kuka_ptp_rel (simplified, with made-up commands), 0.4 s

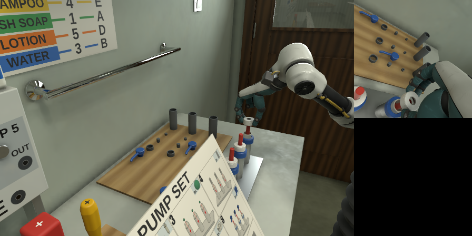R joints -6 9 131 -21 -101 47, 337 -337 172, 0 0 -100, 61 -79 0, 25, tips 15 25 124, 23 65 125, 6 65 125, -10 43 56, -22 42 51. Torso joints 374. Base. Camera 626 331 515, -9 -90 -43, -99 11 -3

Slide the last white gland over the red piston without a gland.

PTP_REL {A1 -2.74, A2 -0.57, A3 -3.59, A4 -0.42, A5 5.87, A6 2.29}
GRIP(9.7)
